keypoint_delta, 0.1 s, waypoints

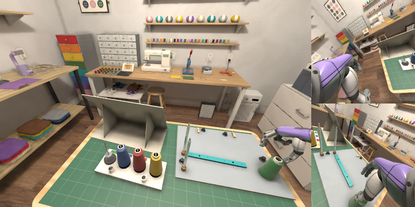R 447 401 296, -17 98 -6, -35 -1 94, 59, tips 15 10 125, 24 84 126, 7 84 126, -10 40 66. L -472 120 141, 0 100 0, 20 0 -98, 40, tips 15 -9 116, 15 -84 116, 7 -43 74, -10 -40 66. Base. Camera 561, 0 54 84, 100 0 0

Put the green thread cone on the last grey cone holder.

R533510498502500496499500504t500499500i500500500m500500500r500501500 L499499500501501503503501494t500500499i500500500m500500500r500500499 B500500500
